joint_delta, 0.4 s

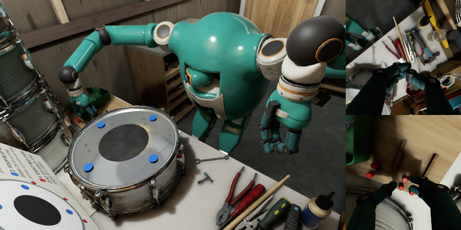R joints 72 88 -57 99 90 -78 -87, 487 -411 805, 0 0 -100, -45 89 0, 25, tips 0 -22 145, 12 21 147, -12 21 146. L joints 84 106 -36 123 -65 100 99, 370 349 1029, 1 1 -100, 61 80 1, 0, tips 0 -1 139, 12 7 141, -12 0 145. Torso joints 405. Base. Camera 718 385 1378, -55 -54 -64, -65 75 -7

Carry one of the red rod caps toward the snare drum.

R482486493492484523501501t500500500i500500500m500501500 Lt500508503i500487507m500493503 B500500500
